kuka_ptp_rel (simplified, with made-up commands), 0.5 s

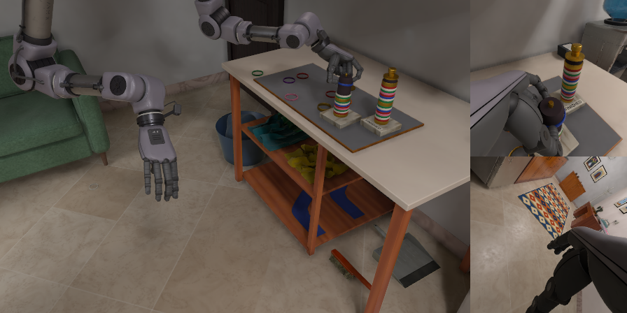R joints -28 12 126 158 72 -147, 298 -287 765, -8 -23 -97, 89 -46 3, 96, tips 15 -12 123, 26 105 124, 5 106 125, -16 106 122, -40 102 103. L joints -2 13 97 2 -51 66, 523 354 803, 38 -40 -84, -66 -75 6, 27, tips 15 -17 108, 23 -75 109, 5 -44 66, -11 -41 60, -27 -39 55. Torso joints 468. Base. Camera 855 -779 1363, -45 66 -59, 84 54 -4

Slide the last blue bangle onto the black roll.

R: PTP_REL {A1 -0.09, A2 -0.18, A3 0.02, A4 -0.11, A5 -0.08, A6 -0.07}
L: PTP_REL {A1 -1.82, A2 1.03, A3 -5.50, A4 5.82, A5 12.58, A6 1.61}
L: GRIP(11.9)
L: SET_thumb({thumb_x -0.8, thumb_y -1.2, thumb_z -0.2})
L: SET_ring({ring_x -0.1, ring_y -1.0, ring_z 0.1})
